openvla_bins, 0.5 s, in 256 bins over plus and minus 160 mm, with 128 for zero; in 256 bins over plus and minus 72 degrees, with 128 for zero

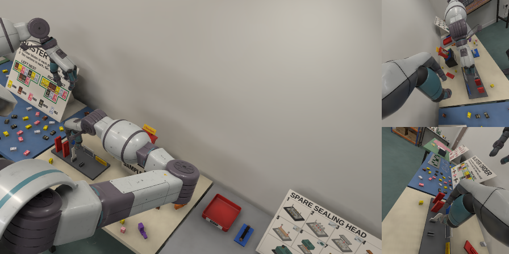R -518 70 1535, -25 69 68, -67 -63 40, 12, tips 21 35 153, 23 81 155, 8 54 93. L -547 -184 1509, -17 74 65, -94 -32 12, 16, tips 22 -32 153, 23 -84 154, 9 -54 93. Base. Camera 1274, 17 -74 -66

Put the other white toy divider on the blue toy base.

127 130 131 128 128 128 27 128 128 128 128 128 128 128 128 128 128 129 129 128 128 128 36 128 128 128 128 128 128 128 128 128 128 128 128
